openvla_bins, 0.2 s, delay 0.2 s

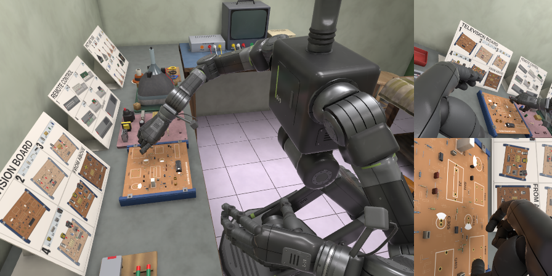R -222 38 1007, -41 55 73, -49 55 -68, 27, tips 16 18 107, 16 76 108, 7 44 75, -10 40 66, -21 39 60. L 94 131 500, -23 -34 91, 97 -8 22, 96, tips 15 12 123, 21 -106 124, 4 -106 125, -13 -107 122, -28 -104 102. Base. Camera 685, -1 -80 -60

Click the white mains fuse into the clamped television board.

123 118 146 127 103 106 68 128 128 128 128 128 128 128 128 128 128 128 128 128 128 128 128 128 128 128 128 128 255 128 128 128 128 128 128 128 128 128 128 128 128 128 128 128 128 128 128
